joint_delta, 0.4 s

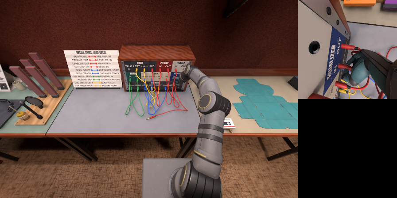R joints 24 60 31 53 -9 48 117, 704 -24 132, 63 65 -43, -13 -45 -88, 1, tips 12 29 90, 16 46 91, 5 38 53. Torso joints 561. Base. Head 0 49. Camera 16 158 711, 66 0 -75, 0 -100 0

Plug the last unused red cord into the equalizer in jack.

R500502502496499504490507t502495500i500510500m500499507
